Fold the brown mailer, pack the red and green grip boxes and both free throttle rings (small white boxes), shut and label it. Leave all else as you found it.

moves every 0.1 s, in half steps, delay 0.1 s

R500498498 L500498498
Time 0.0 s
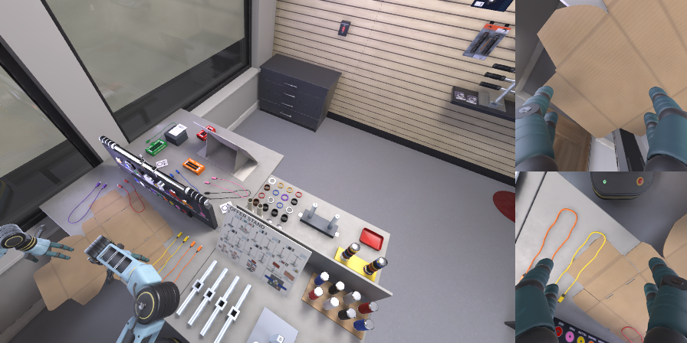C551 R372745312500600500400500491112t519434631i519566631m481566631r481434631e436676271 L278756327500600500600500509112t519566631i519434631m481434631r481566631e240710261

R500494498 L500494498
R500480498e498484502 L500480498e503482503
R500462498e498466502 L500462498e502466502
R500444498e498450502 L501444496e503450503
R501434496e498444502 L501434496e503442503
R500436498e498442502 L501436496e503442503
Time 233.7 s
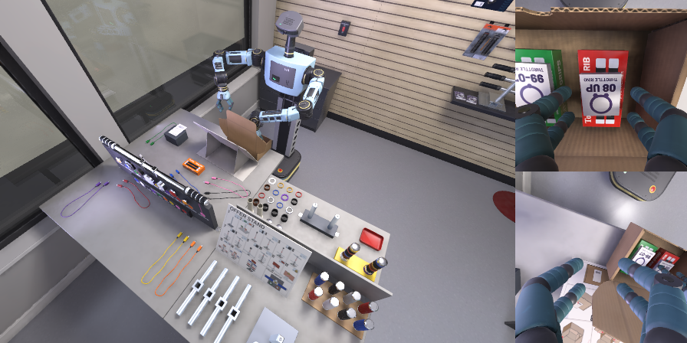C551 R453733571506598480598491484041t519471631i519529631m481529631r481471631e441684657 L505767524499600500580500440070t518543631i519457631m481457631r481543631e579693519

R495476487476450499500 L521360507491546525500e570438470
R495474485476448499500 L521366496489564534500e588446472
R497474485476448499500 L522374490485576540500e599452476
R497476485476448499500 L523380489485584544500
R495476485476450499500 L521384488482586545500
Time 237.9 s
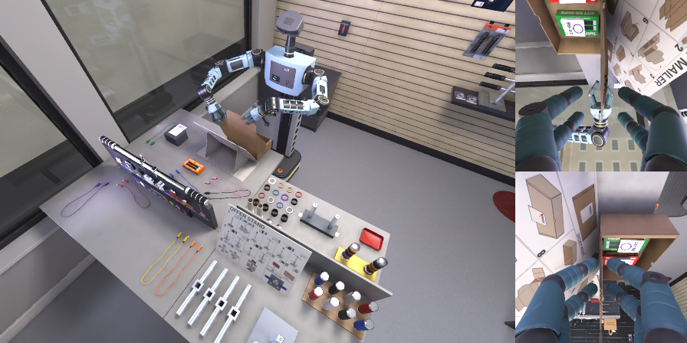C551 R449738542544583466559501581008t519490632i519514631m481514631r481488631e444692635 L494704509443571541441498420041t518527631i519470631m481471631r481529631e596680513

Ri500495500m500495500r500506500 L487516512t500495500i500506500m500505500r500495500
Rt500501499i500495500m500495500r500505500 L487516512t500495500i500506500m500505500r500495500
Ri500501500m500495500r500501499 L487516512t500495500i500506500m500505500r500495500
Rt500506498i500494498m500495498r500507497 L489516512t500495500i500506500m500505500r500495500
Rt500513494i500484492m500485492r500517491 L489516512t500495500i500506500m500505500r500495500
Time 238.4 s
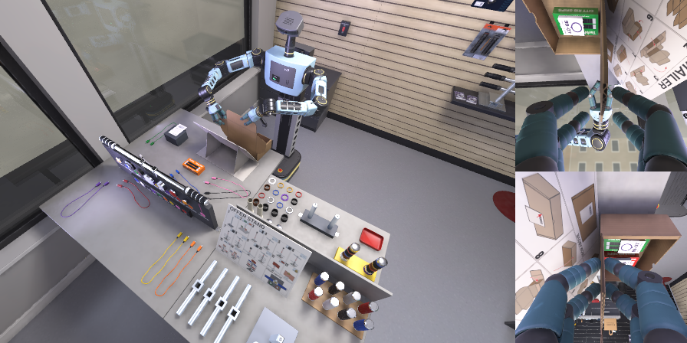C551 R449738542544583466559502581001t519493631i519511631m481509632r481492632e444693635 L491708512443571541441498420025t518520631i519478631m481478631r481522631e594682513

Rt500519490i500475485m500476485r500527484 L489516512t500495500i500506500m500505500r500495500
Rt500519489i500472483m500473483r500528482 L490514510t500495500i500506500m500505500r500495500
L492510509t500495500i500506500m500505500r500495500
Ri500473484 L496506507t500495500i500506500m500505500r500495500
Lt500495500i500506500m500505500r500495500e494498501
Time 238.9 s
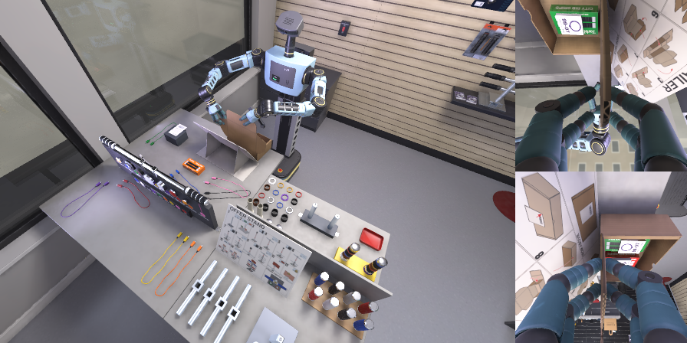C551 R449739542544583466559502581000t519496630i519509631m481508631r481495631e444693635 L488711513443571541441498420009t518512631i519487631m481485631r481515631e593683513

Lt500495500i500506500m500505500r500495500
Lt500495500i500506500m500505500r500495500
Lt500501500i500505500m500505500r500495500
Li500501499m500505500r500495500
Lm500505500r500495500
